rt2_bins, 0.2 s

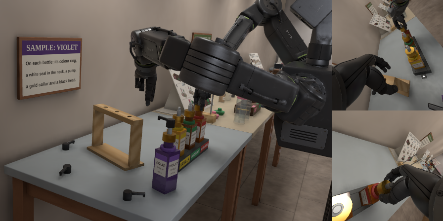R 428 -92 973, 0 -1 -100, 60 -80 0, 36, tips 12 15 104, 20 63 105, 5 64 106, -8 34 49, -18 33 44. L 484 206 1032, 0 0 -100, -43 90 0, 46, tips 13 -10 105, 20 -69 106, 5 -69 106, -8 -34 56, -18 -33 50. Base. Camera 14 1080 1249, 41 -88 -24, -89 -44 9

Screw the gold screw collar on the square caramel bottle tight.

0 128 128 128 128 128 206 121 128 126 128 128 130 128 128 128 128 128 128 130 128 128 130 128 128 128 128 128 128 109 128 128 128 128 128 128 128 128 128 128 128 128 128 128 128 128 128 128
